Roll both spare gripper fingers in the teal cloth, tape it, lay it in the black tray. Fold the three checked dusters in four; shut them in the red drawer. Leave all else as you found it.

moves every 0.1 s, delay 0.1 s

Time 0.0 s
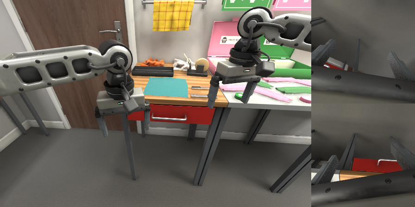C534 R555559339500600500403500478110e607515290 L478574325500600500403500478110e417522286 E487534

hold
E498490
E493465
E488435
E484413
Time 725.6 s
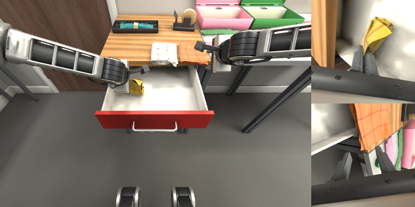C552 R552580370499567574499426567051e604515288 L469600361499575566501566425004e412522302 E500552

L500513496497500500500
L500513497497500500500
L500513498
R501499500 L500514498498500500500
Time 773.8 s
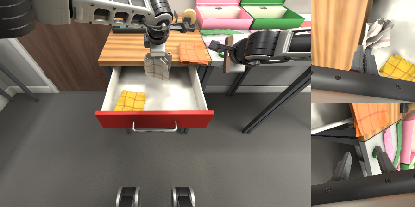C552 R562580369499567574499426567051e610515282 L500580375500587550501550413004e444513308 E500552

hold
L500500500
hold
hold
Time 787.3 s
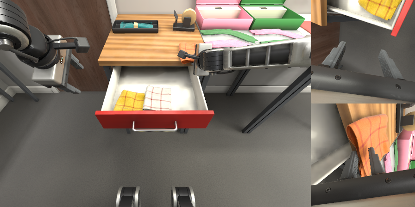C552 R542590384499556583500417556024e593526298 L439572331500590543501543410070e380509269 E500552

hold
R500500500500500500493
hold
R500500500500500500497
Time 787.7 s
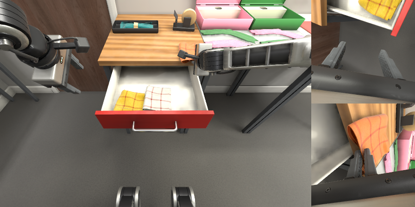C552 R542590384499556583500417556007e593526298 L439572331500590543501543410070e380509269 E500552

hold
hold
hold
R500501500500500500497
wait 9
R498496497497499500500
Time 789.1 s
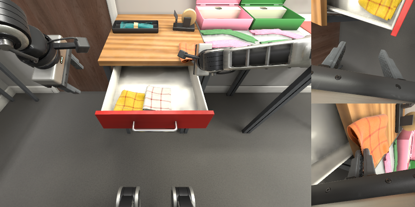C552 R542590384499555583500417555004e593526298 L439572331500590543501543410070e380509269 E500552

R497491494495499500500e499484500
R496488493495500500500
R495487494495500499500
R495488495495500499500
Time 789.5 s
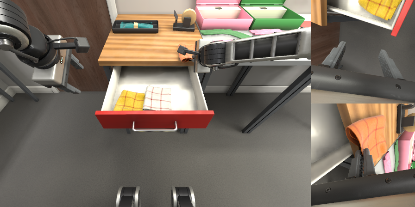C552 R541586382499561579499421561004e593522298 L439572331500590543501543410070e380509269 E500552

R495488496496500500500
R494488496497500500500
R494488496497500500500
R494489497497500500500
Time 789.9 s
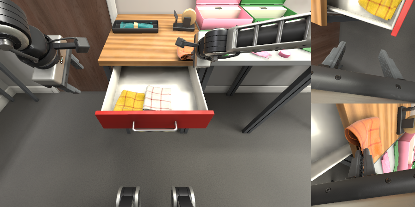C552 R538581380499565576499424565004e592517298 L439572331500590543501543410070e380509269 E500552

R495488497497500500500
R495488497496500500500
R494488497496500500500
R494489497496500500500
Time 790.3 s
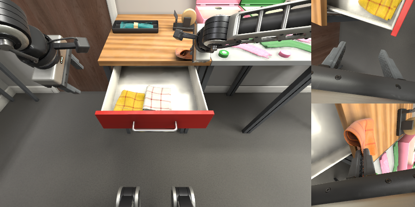C552 R536576378499569572499428569004e591513298 L439572331500590543501543410070e380509269 E500552

R494489497496500500500
R494488497496500500500
R493488497496500500500
R493488497496500500500
